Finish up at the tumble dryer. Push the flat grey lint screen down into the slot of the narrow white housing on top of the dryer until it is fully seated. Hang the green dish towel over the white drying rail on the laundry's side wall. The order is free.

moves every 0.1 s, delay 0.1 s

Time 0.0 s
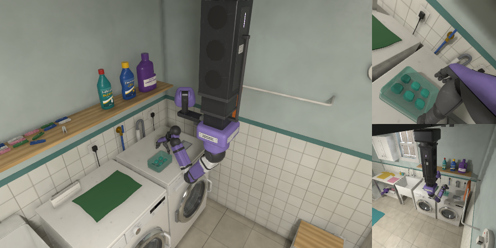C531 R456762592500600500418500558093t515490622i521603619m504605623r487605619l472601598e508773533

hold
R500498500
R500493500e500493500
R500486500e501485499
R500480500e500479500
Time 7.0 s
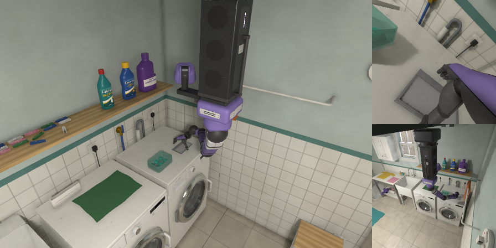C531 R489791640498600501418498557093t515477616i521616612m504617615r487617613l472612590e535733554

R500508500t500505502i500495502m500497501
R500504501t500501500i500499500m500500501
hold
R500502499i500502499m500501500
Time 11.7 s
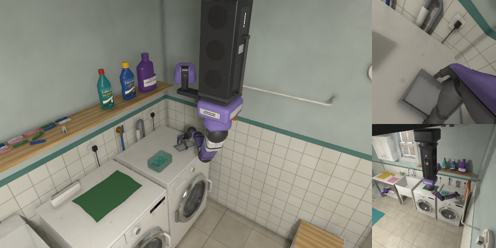C531 R492792647498600502446498584093t504489619i522599620m504616617r487597619l472612591e531739545

R510502504500519499500i499497501r500494501
R511502503500519499500
R512502502500519499500
R512502502499518499500
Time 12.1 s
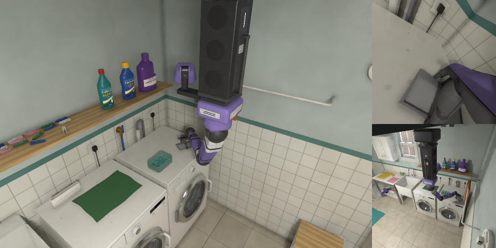C531 R496791649499600503473497596093t502491618i522599621m504616617r488594620l472612591e527741541

R512502502499518499500
R512502501499519499500
R512502500499520500500
R513502501499521500500
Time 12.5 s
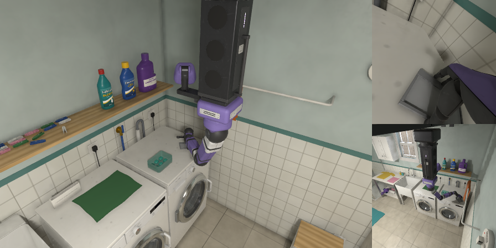C531 R501791650500600503500497600093t502491618i522599621m504616617r488594620l472612591e523741540

R514502501499522499500
R514502500499523499500
R514502499499523499500
R514502499499523500500
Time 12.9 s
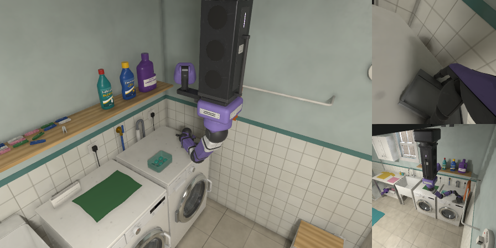C531 R507791651500600503532497595093t502491618i521598621m504616617r488594620l472612591e518737544

R515502498499524500500
R515502497499524499500
R515502496499523499500
R517502496499523500500
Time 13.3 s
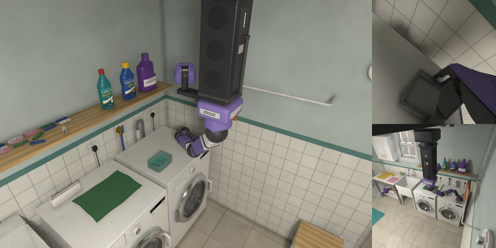C531 R513792650501600503562497578093t502491618i521598621m504616617r488594620l472612591e512730552

R518501494499524501500
R519501493499524501500
R520502491499523500500
R521503489499522500500
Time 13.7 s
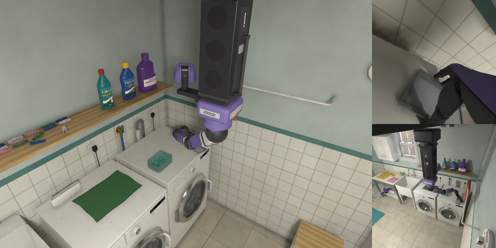C531 R521792648502600503585497553093t502491618i521598621m504616617r488594620l472612591e508721560

R518504489499519500500
R513504491499514501500
R507504494499507501500t499504500r499504500
Rt497505500r498506499
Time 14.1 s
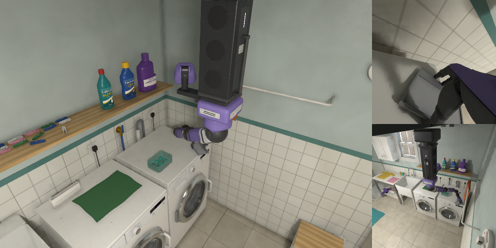C531 R528792645503600502596497528093t502491618i521598621m504616617r488594620l472612591e506710568

Rr497508498
R501504499499500501500t498504500i499496501r497507498
Rr498504499
Ri499494502r500498501
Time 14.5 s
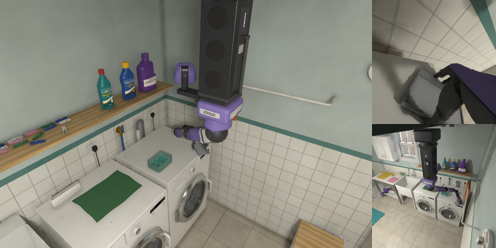C531 R529792644503600501597497526093t499494618i521601620m504616617r486601618l472612591e506709569

Rt500498499i500498501r502497502
R500503499t500494498i500496501r504497502
Rt500496497i500495501r504496502
Rt500498498i500494502r504496501
Rt500499499i499496501
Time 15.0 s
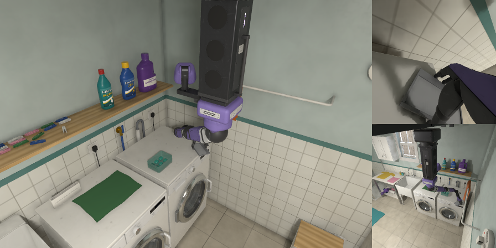C531 R529792644503600501597496526093t498490616i522600620m504616617r488601620l472612591e506709569

Rt500499500i498496501
Rt500500501i498496501r499497500
Ri498497501r496498500
R499503500t501500501i499499500r495499500
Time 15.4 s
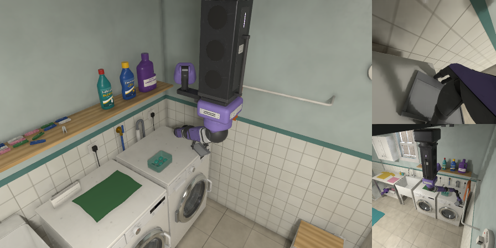C531 R529792644503600501597496526093t498489615i521597621m504616617r490600620l472612591e506709569

Rt504500501i499501500r495500500
Rt505500501i501503499r496501500
Ri503504499r498501500
Rt501501500i504504499r500499501
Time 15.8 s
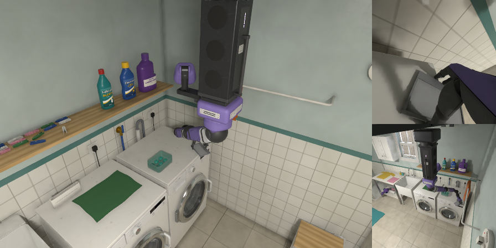C531 R529792644503600501597497526093t501488617i520599620m504616617r485600619l472612591e506709569

Rt497501500i504502500r503498501
Ri502499500r505497501
Rt497500499i498496501r505496501
R499497501500500501500r505496501
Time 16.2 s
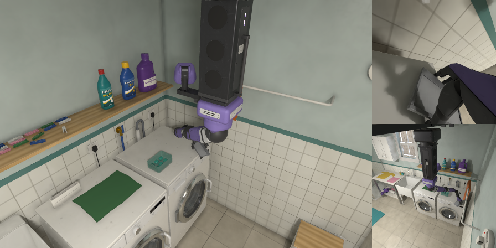C531 R529792644503600501597497526093t500489617i524602620m504616617r487601619l472612591e506709569

R499489501i495496501r504495501
R498487503500498501500t499500500i495496501r501496501
R498490505501495501500t498501500i496496501r497501500
R498493506503492500500t499500500i500498500r496503499
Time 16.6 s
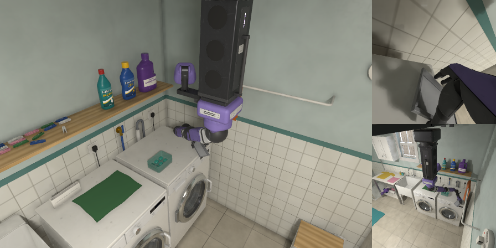C531 R529789644502600501596497526093t498489616i519598621m504616617r492597620l472612591e507710568

R499497505505490499500t501498501i503502500r497504499
R499498504506489498500t503496501i503503499
R500498502507489497500t503496501i502501500
R501495500507490497500i501501500
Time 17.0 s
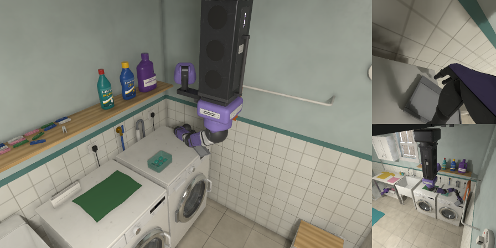C531 R528787646503600507592494539093t498487617i520598621m504616617r488600620l472612591e509721561

R503494498507490496500t502498500
R504491497508490495500
R505490493508490495500
R505490493507492496500
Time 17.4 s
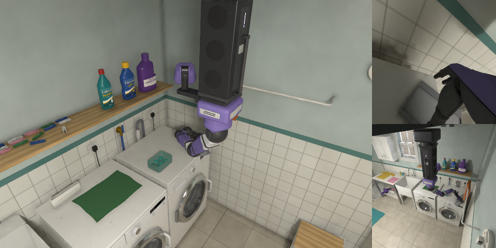C531 R529783646507598519584484552093t501484617i521599621m504616617r487601620l472612591e513732550

R504491494505494497500
R502494497503496498500
R501498498
hold
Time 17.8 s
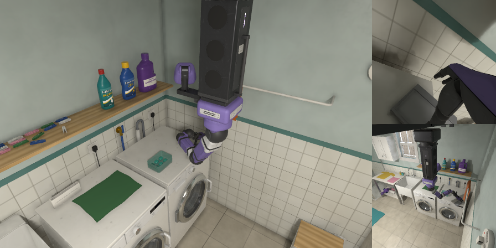C531 R531779644510596527578476558093t502484617i521599621m504616617r487601620l472612591e517739541

hold
hold
B495500500
B483500500
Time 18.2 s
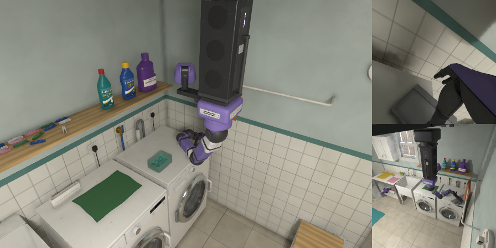C531 R531779644510596527577475558093t502484617i521599621m504616617r487601620l472612591e517739541

B468500500
B455500501
B447500501
B442500501
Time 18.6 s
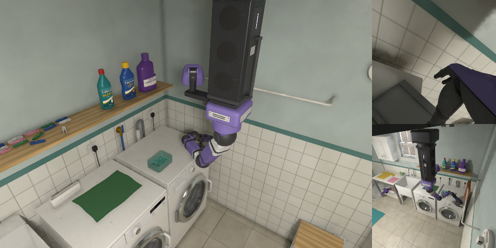C531 R543779635510596527577475558093t502484617i521599621m504616617r487601620l472612591e527739534

B442500500
B446500500
B455500501
B467500501
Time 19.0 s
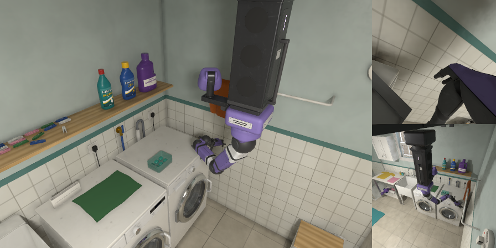C531 R563780621510596527577475558093t502484617i521599621m504616617r487601620l472612591e547739519

B482500500
hold
hold
hold
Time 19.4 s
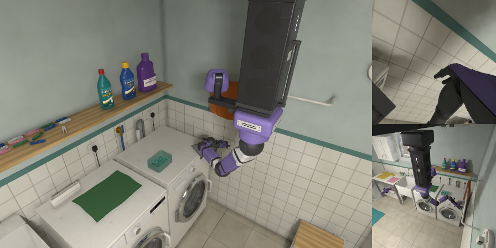C531 R568779617510596527577475559093t502484617i521599621m504616617r487601620l472612591e555739514

hold
hold
hold
R500504500e500504500
R500511500e500511500
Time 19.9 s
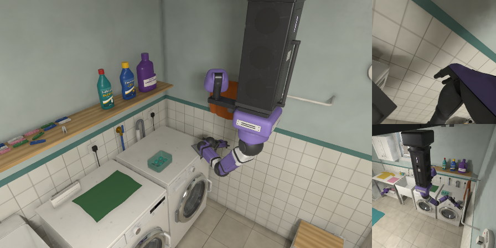C531 R568780618510596527577475559093t502484617i521599621m504616617r487601620l472612591e555739514

R500518500e500518500
R500524500e500521499
R500526500e501522499
R500523500e500521499
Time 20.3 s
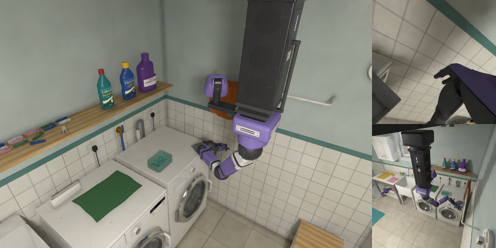C531 R568788617510596527577475559093t502484617i521599621m504616617r487601620l472612591e555746514

R500521500e500521500
R500521500e500521500
R500520500e500521500
R500520500e500521500
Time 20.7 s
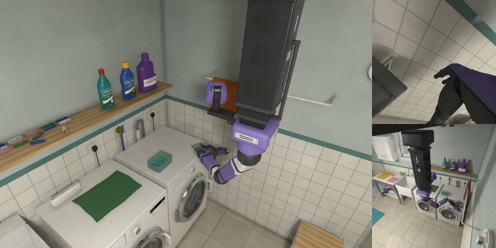C531 R568798617510596527577475559093t502484617i521599621m504616617r487601620l472612591e555755514

R500518500e500521500
R500513500e499519501
R500506500
hold
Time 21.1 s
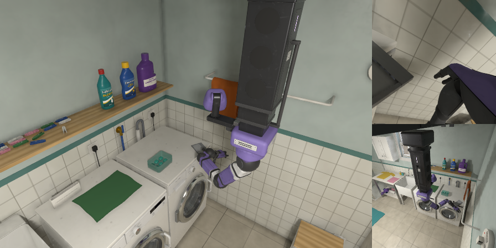C531 R568805617510596527577475559093t502484617i521599621m504616617r487601620l472612591e555764514

R500500500
hold
hold
R504505508500501505500t513509505i500492502m500491505r500492500l500492506
R508510517500501511500t513512505i500489502m500487506r500489500l500489508
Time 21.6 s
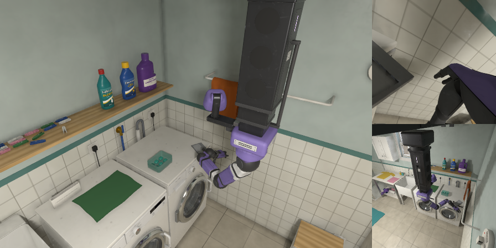C531 R568805617510596527577475559093t502484617i521599621m504616617r487601620l472612591e555765514

R514514525499502516500t510511504i500489502m500488505r500489500l500490507
R517517526498503520500t504507501i500489501m500489502r500489500l500491505
R518516525497504521500t501504500i500486500m500490500r500489500l500493504
R517514521496504521500t500506500m500487500r500489500l500495503
